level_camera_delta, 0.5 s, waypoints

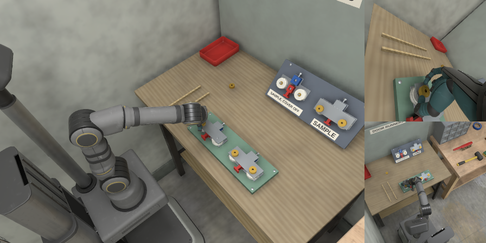R -70 850 666, -1 100 -1, 29 1 96, 16, tips 13 20 90, 20 59 92, 5 36 58. Base. Camera 891, -13 77 62, 99 17 0

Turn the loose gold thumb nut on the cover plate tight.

R501501501501356499501t501500500i494500500m500500504 B500500500
